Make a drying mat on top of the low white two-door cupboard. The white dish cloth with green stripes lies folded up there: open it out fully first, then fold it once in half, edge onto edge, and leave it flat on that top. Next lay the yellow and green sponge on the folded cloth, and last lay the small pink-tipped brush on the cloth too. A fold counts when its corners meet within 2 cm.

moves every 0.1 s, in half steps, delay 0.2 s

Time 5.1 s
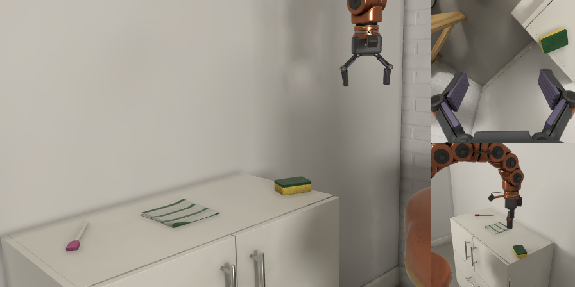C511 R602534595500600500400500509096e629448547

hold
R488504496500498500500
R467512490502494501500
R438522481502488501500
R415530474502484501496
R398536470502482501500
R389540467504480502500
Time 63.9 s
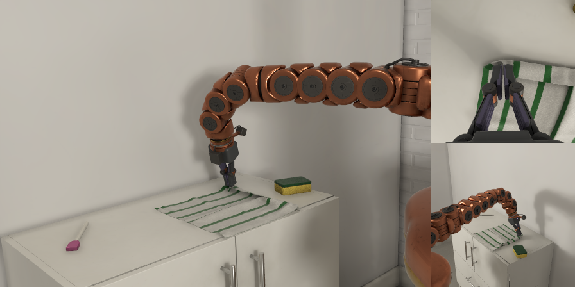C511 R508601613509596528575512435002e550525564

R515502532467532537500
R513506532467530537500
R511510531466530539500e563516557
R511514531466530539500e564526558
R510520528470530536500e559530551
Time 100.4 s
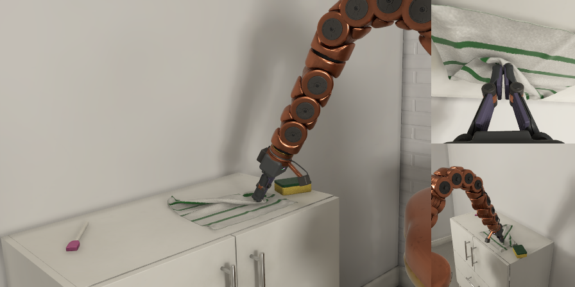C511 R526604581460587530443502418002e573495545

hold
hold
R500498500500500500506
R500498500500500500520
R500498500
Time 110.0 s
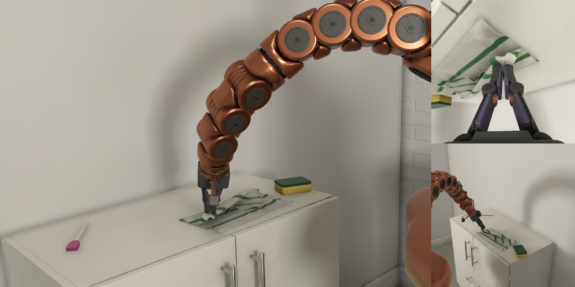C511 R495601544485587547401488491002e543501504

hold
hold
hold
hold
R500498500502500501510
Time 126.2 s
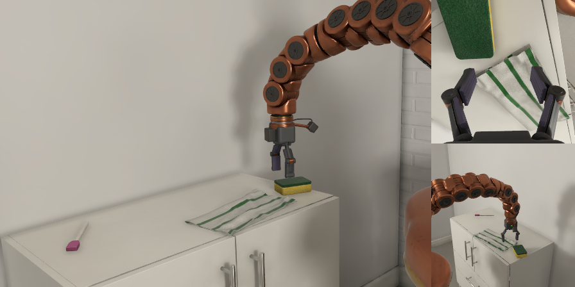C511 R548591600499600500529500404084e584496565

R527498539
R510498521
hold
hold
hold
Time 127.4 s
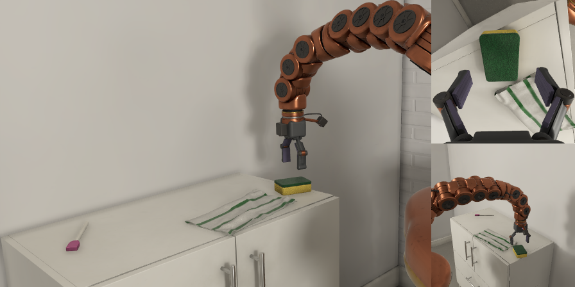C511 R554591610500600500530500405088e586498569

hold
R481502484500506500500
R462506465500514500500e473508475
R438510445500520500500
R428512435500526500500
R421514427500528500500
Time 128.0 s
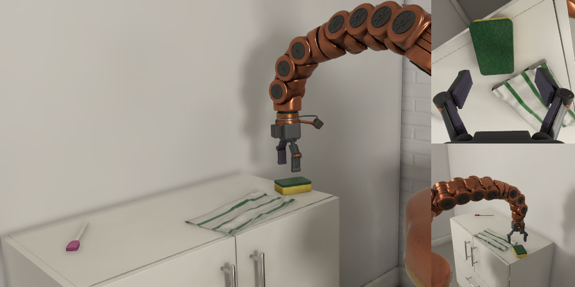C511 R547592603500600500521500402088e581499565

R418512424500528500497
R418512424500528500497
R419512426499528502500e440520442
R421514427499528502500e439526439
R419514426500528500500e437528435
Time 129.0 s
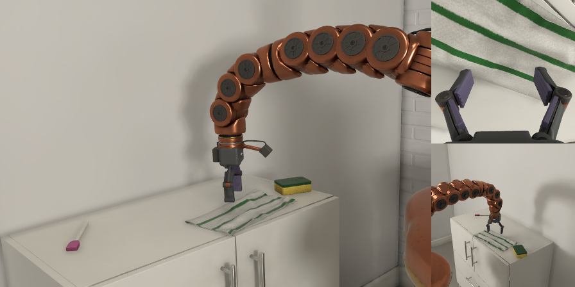C511 R505600567501600500472500404085e548510536

R492536494e490524502
R498536499
R503532499
R502518501
hold
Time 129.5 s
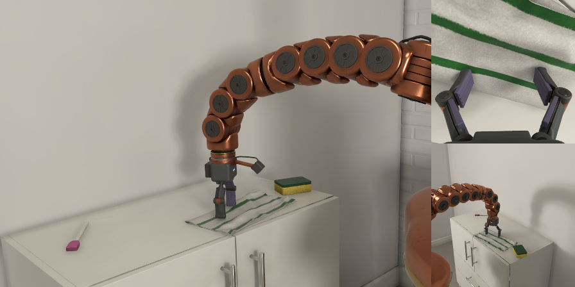C511 R503610564501600500469500405085e545516536

hold
R489504512502506501500
R479502523502512501500
R475502527500514500500
R480504521500512500500
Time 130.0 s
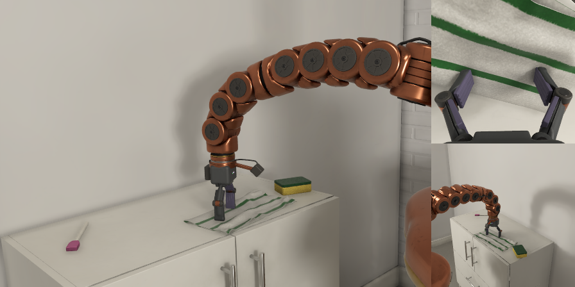C511 R501610567500600500465500406085e544519536

R484504514500508500500
hold
hold
hold
R502478501
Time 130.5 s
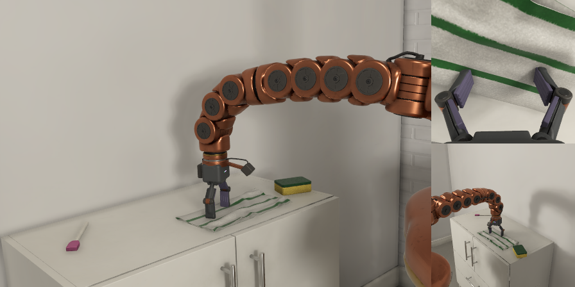C511 R498610570500600500460500408086e541524537

R504452502e511468497
R512436508500498500500e515456501
R524440519500492500500e527452509
R552456538500480500500
R579472557500470500500
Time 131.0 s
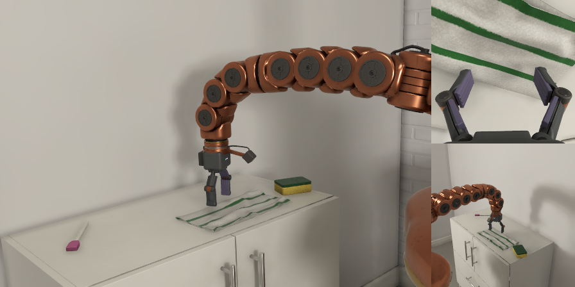C511 R500599572500600500462500407085e544515538

R595484572500466500500
R599488574500464500500
R599490574501464498500
R600490572499464497503
R599488574498464499500e573482558
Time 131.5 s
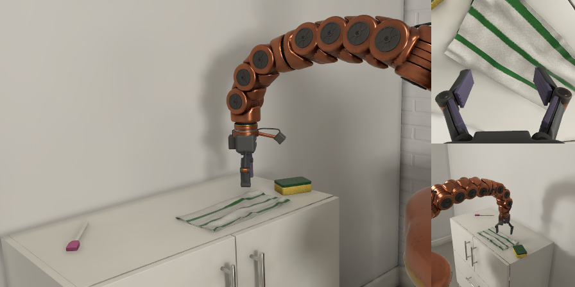C511 R524594589500600500492500400085e563502554

R597488573500464500500e571486555
R591492568501466498500e565488548
R581492560501470498500e556492540
R560492545500478500500
R539494529500486500500
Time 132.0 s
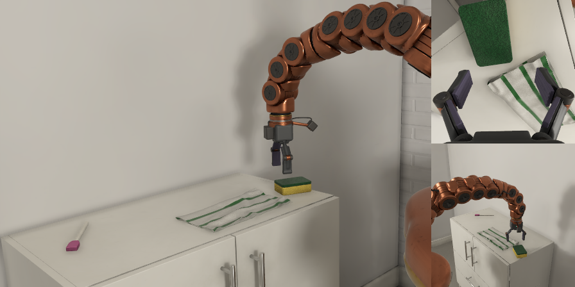C511 R549592607500600500523500403088e582498568

R518498514
hold
hold
R499524502
R499546502500500500495
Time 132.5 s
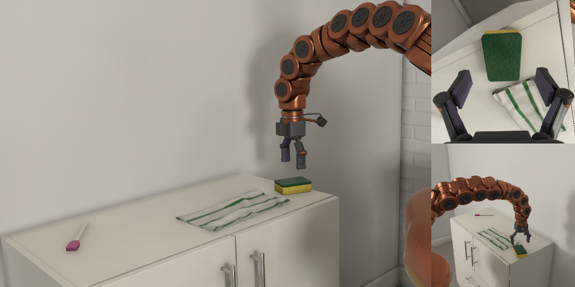C511 R554591611500600500529500404088e586497570

R500558500
R503554499500498500492
R503550499
R500540500502500501475
R500520500
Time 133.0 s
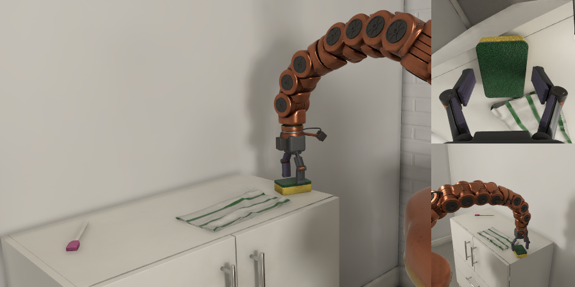C511 R554605611500600499530499405079e583506572

R501502498
hold
R500494500
R500480500
R501462498
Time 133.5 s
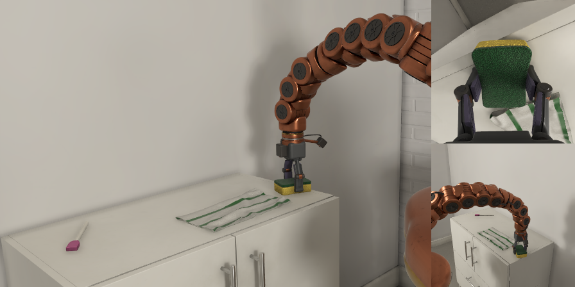C511 R554606611500600500530500405057e583507573

R501456498
R500462500
R500478500
hold
hold
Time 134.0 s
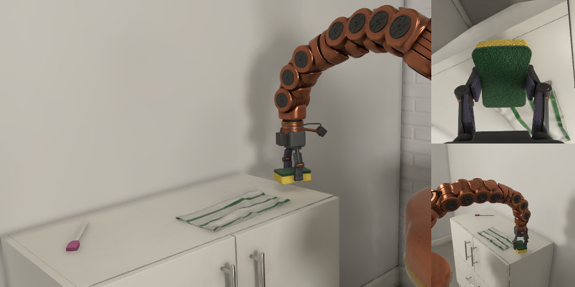C511 R554597611500600500530500405056e585501572

R481500484500492500500e482508486
R461500466500484500500e471502478
R441498449501476498500e456496468
R433498443500470500500
R426498434500468500500
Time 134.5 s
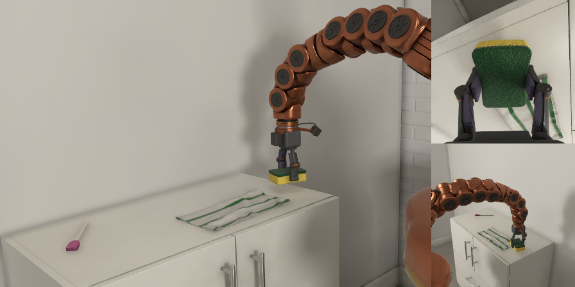C511 R545597603500600500542500409056e580501567

R429500436500468500500
R436504442500470500500
R446512452499472502500
R465522468499484502500
R481528484499494502500
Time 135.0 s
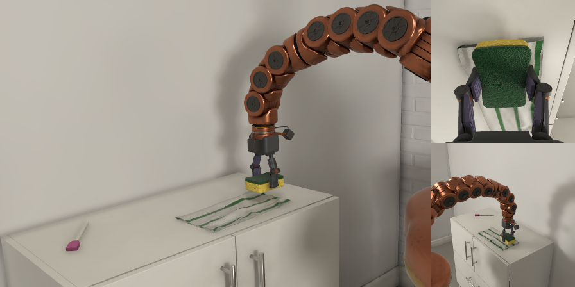C511 R529598589500600500564500423056e566501557

R490530493
R497530496
R501518498500500500500
R503506499
hold
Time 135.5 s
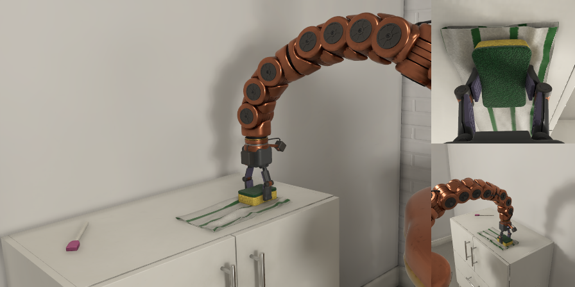C511 R526605587500600500566500425056e563506557

hold
R500498500500500500515
R500494500500500500523
R500480500
R500464500500500500517
R496436498
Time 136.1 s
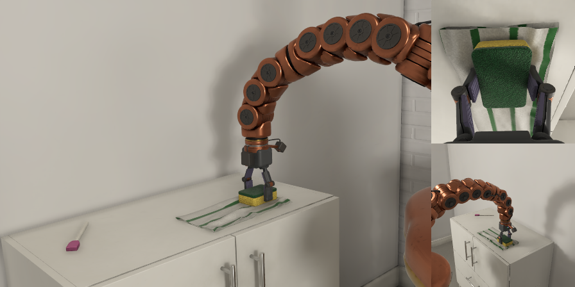C511 R526604587500600500566500425068e563505556

R488418492500498500500
R472424481507484504500
R453448469512468506500
R436468458517458511500
R423480453518452514500
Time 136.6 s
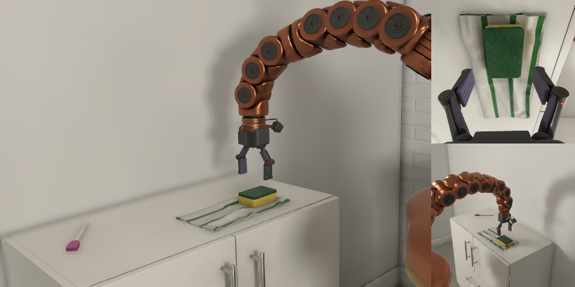C511 R520587583497600505574505433082e564493551

R419486449519450515500
R418488446519450515500
R419488444519450515500
R416490445521450516500
R417492448519452515500
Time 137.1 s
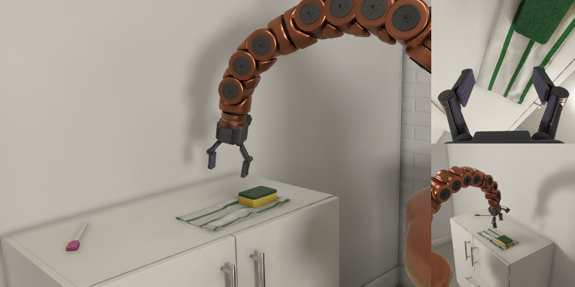C511 R499582570480597517594524474082e557489537

R415490447519452515500
R412492448521452516500
R409492446524452515500
R405494444529456513500
R399492443536460512500
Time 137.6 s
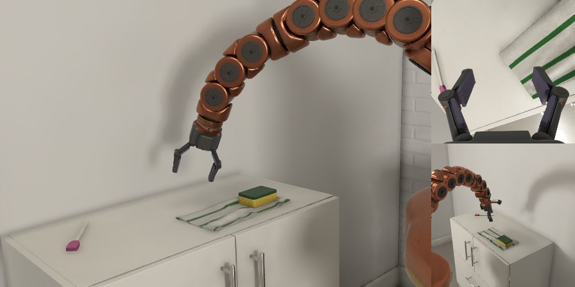C511 R479581557463590522593534517082e549492524

R397496442539460511500
R394500440539460511500
R393500442538462513500
R394500440538462513500
R395504441539462511500e457574453
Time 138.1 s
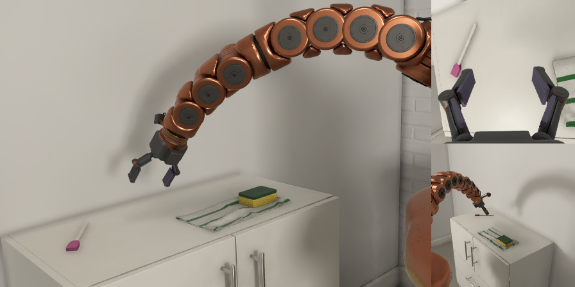C511 R451579542446577533576527559082e536504508

R394500443538462513500e458580460
R402500447536464512500e463586472
R414502458533468510500e467590481
R433500463525476508500e476576481
R456500480516484508500
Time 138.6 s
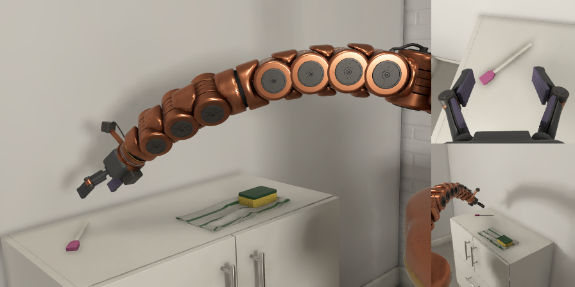C511 R424580528429561535549507587082e526526499

R480498494508492506500
hold
hold
hold
hold
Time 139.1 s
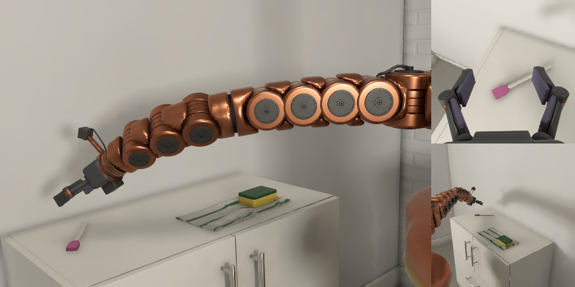C511 R417580523423555534540500592082e524533497

hold
R500504500
R500516500e500520500
R500532500e500536500
R500546500e500546500
R500548500e500546500
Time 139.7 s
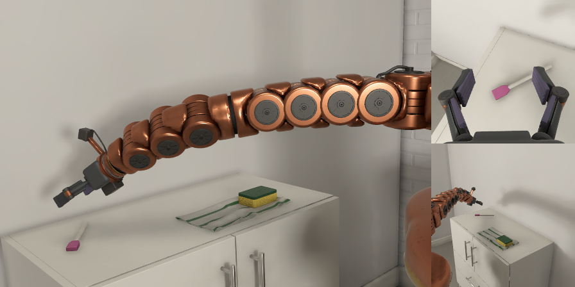C511 R416584523423555534540500592082e524537498

R502542501e500540500
R502544501e500542500
R502544501e500544500
R500540500e500544500
R500526500e500534500
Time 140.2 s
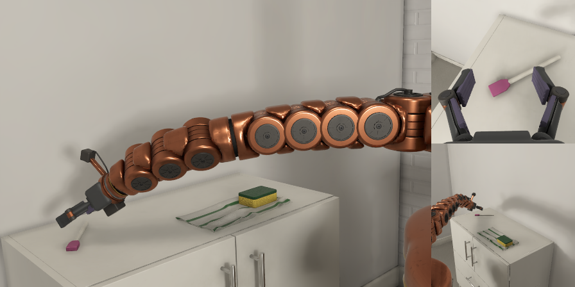C511 R416596524423555534540500592082e524549498

R500512500
hold
hold
hold
hold
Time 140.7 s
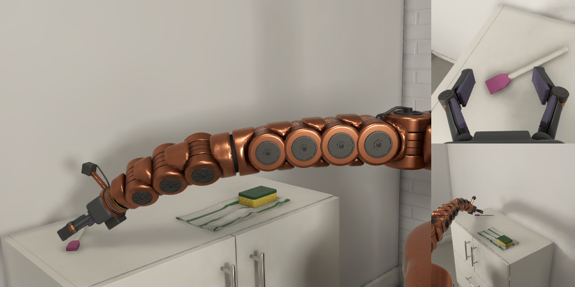C511 R416600524423554534540500592082e524553498

R490516506502494501500
R480534512501490503500
R485544512501492503500
R492530507501496503497
R506518510502500501500
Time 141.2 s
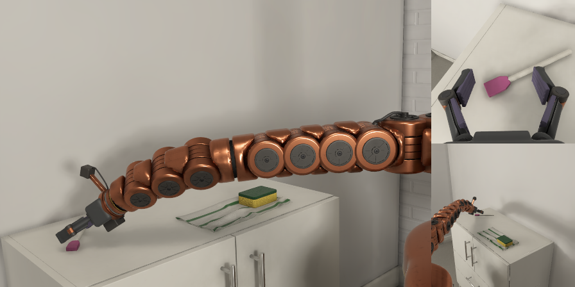C511 R414605525422554531537500593082e523562501

R518508518500504500494
R534498518498510499500e513442500
R544498516498516499496e515446501
R550498517499518497500
R550498521499518497495
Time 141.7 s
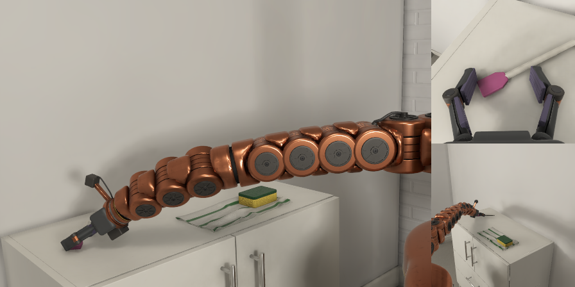C511 R418608529422553534540500591075e525555502

R549500523499518497500
R548498525499520497495
R547498527499520497500
R546498528499520497496
R542500528497520496500
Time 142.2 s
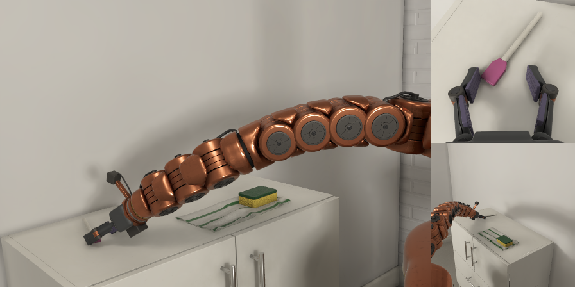C511 R431607534430554546555500584064e530546501

R536498526497516496500
R522498514499510497500
R509498505
R500500500500502500500
hold
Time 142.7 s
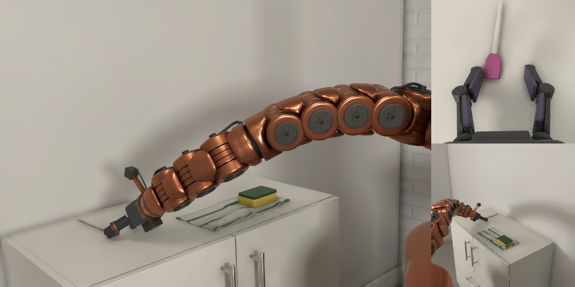C511 R439607539437556554565500576061e532543500

R500500500
R497500501500500500494
R478498507500502500500
R459498515500502500485
R453500521500502500500
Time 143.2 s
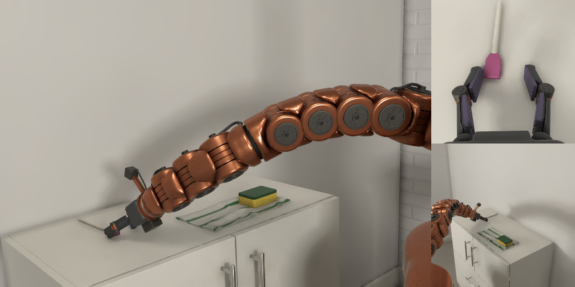C511 R438607540437556554565500576057e531545501

R456500524500502500481
R460498524
R469504525e479560505
R482500518
hold
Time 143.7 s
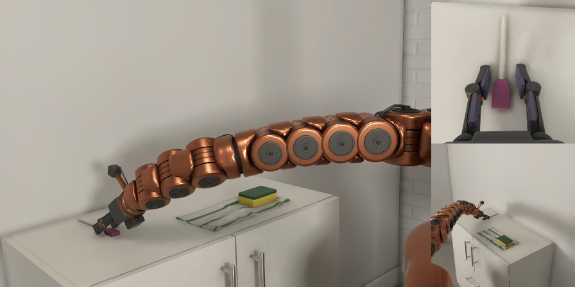C511 R427607546439557555567500574032e524559504

hold
R499500497502500501468
hold
hold
R502500501
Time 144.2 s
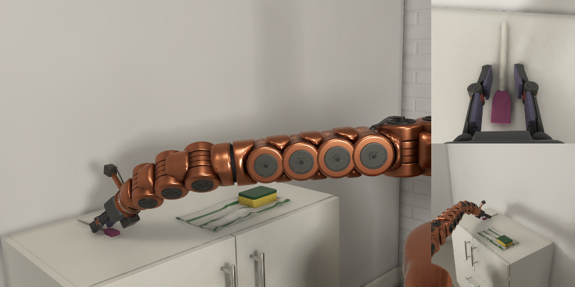C511 R426607547438556555567500574031e523561503

hold
hold
hold
hold
R501496498
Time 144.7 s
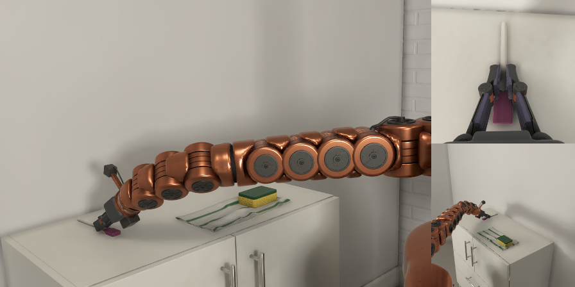C511 R426607547438556556567500574009e523561503

R504478497
R508456497
R513446496
R516454495
R511474497
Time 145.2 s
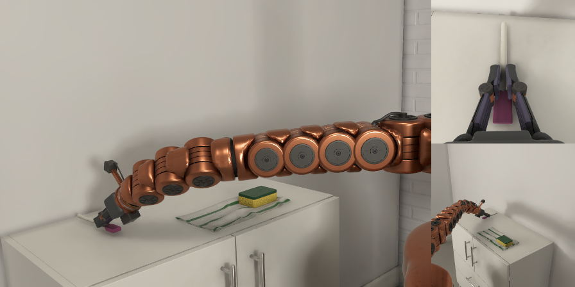C511 R427601547438555556567500574009e525552503

R504488500
hold
hold
R527500505500514500500
R555500511500530500500
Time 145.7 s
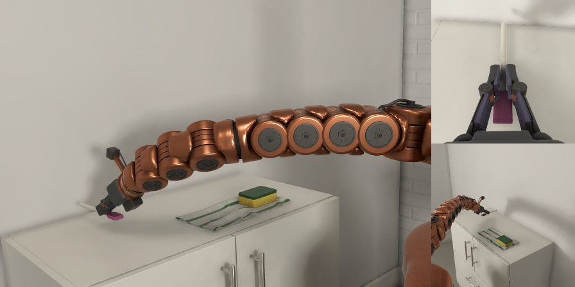C511 R429596546438556556567500574009e526547503

R582494516500544500500
R598492519500554500500
R608494522501560498500
R607494520501562498500e499490463
R607494520501562498500
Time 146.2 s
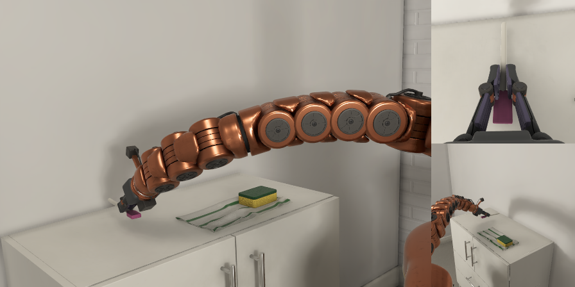C511 R447596549459555572587501549009e529540496

R608494518501562498500
R610496519501562498500
R607494515501562498500
R603498515501560498500
R593502512501556498500
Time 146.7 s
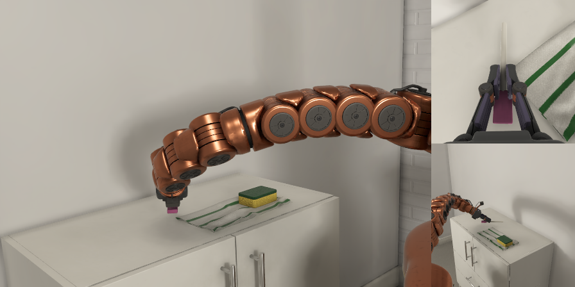C511 R475595554501556583600501498009e529538492

R568510508501542498500
R542522506501526498500
R523532503501514498500
R511536501
R504534500
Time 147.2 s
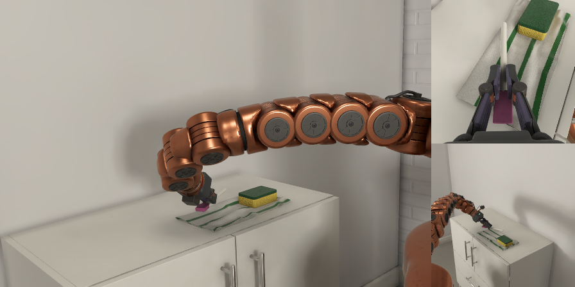C511 R494598557531555577593500462009e527543496

R503530499
R500518500
R500506500
hold
hold
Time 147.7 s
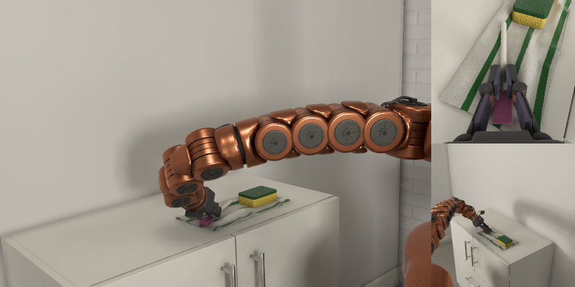C511 R494606557533555577592500461009e526547496

R500498500500500500506
hold
R500498500500500500512
hold
hold
